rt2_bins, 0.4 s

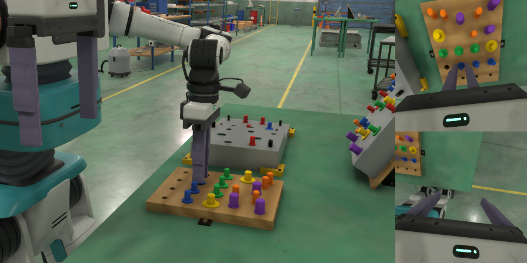R 289 -309 244, 0 0 -100, 0 -100 0, 128. L 385 58 41, 0 0 -100, 0 -100 0, 23. Base. Camera 618 -824 413, -25 92 -29, 96 27 3

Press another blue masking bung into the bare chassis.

0 128 128 128 128 128 128 0 128 128 126 128 128 128 255 128 128 128
